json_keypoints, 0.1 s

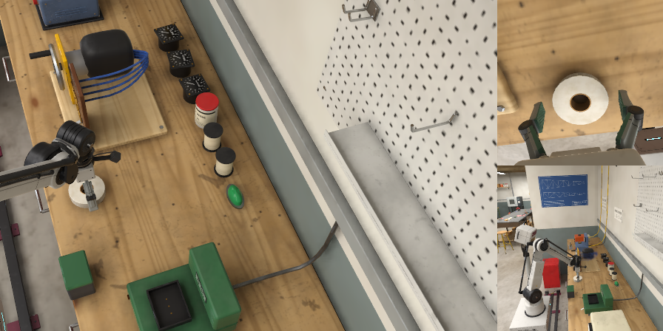R 460 365 22, 0 0 -100, 0 -100 0, 126. Camera 405 -561 1484, 30 48 -82, 92 -38 11
{"arm": {"points": [459.5, 364.6, 142.3, 459.5, 437.5, 22.2, 459.5, 291.5, 22.3]}}

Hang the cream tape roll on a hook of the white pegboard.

{"arm": {"points": [459.5, 364.9, 128.4, 459.5, 437.9, 8.3, 459.5, 291.9, 8.4]}}
